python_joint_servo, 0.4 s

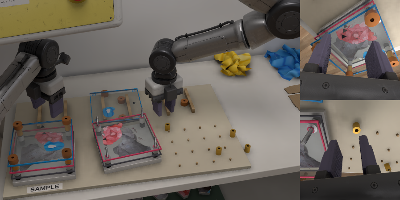R joints -41 57 -33 131 11 -66 50, 75 -302 898, 0 0 -100, 13 -99 0, 30. L joints -27 6 -52 128 -21 -105 -9, 117 16 954, 4 3 -100, -80 -59 -5, 56. Torso joints 633. Base. Camera -801 46 1628, 76 -26 -60, -33 -94 0
right.servo_j([-0.712, 0.999, -0.575, 2.289, 0.193, -1.156, 0.881])
right.gripper.move(0.030)
left.servo_j([-0.464, 0.097, -0.908, 2.228, -0.364, -1.835, -0.163])
left.gripper.move(0.056)
torso.move(0.633)
base.move(0.000, 0.000, 0.000)

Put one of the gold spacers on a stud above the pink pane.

right.servo_j([-0.697, 0.980, -0.587, 2.175, 0.196, -1.065, 0.849])
left.servo_j([-0.437, 0.117, -0.691, 2.317, -0.202, -1.901, -0.174])
